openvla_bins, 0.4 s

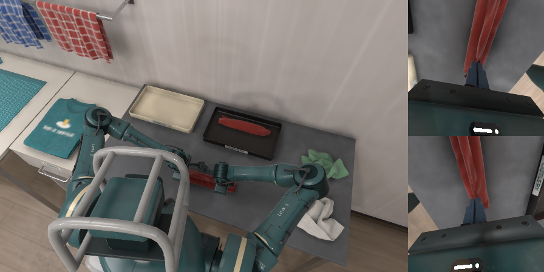R 86 204 1136, 11 36 93, 27 -91 32, 2. L -80 160 1171, 10 36 93, -26 91 -32, 2. Base. Camera 1122, -3 -56 -83

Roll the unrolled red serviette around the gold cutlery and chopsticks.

125 142 131 130 128 128 0 124 143 131 130 129 127 0 128 128 128
